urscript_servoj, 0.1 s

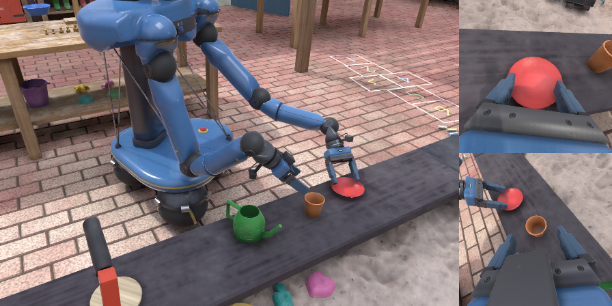R joints 22 15 117 32 -95 -32, 590 -295 148, 67 30 -68, 41 -91 0, 87. L joints -14 44 44 43 -55 119, 747 -82 38, 41 -68 -61, -86 -50 -1, 80. Torso joints 41. Camera 641 -1262 849, -24 81 -53, 96 29 1
servoj([0.3854, 0.2620, 2.0449, 0.5615, -1.6544, -0.5622]) # right
rq_move(19) # right
servoj([-0.2477, 0.7691, 0.7725, 0.7574, -0.9558, 2.0789]) # left
rq_move(39) # left
set_torso([0.041])

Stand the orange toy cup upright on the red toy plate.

servoj([0.3437, 0.2604, 1.9480, 0.5342, -1.5546, -0.5860]) # right
servoj([-0.2484, 0.7723, 0.7571, 0.7567, -0.9547, 2.0776]) # left
rq_move(38) # left
